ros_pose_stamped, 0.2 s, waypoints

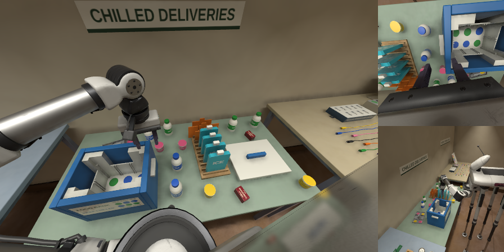R 561 -4 306, 0 1 -100, 8 100 1, 50. Base. Camera 246 -32 661, 66 -28 -70, -39 -92 0
pose: {position: {x: 0.5606, y: -0.0041, z: 0.3065}, orientation: {x: -0.038, y: -0.999, z: -0.005, w: 0.001}}
gripper: {position: 0.0504}
base: {forward: 0.0000, left: 0.0000, turn_left: 0.000}

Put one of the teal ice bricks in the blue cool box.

pose: {position: {x: 0.5629, y: -0.0673, z: 0.2909}, orientation: {x: -0.056, y: -0.998, z: -0.004, w: 0.000}}
base: {forward: -0.0002, left: 0.0000, turn_left: 0.000}
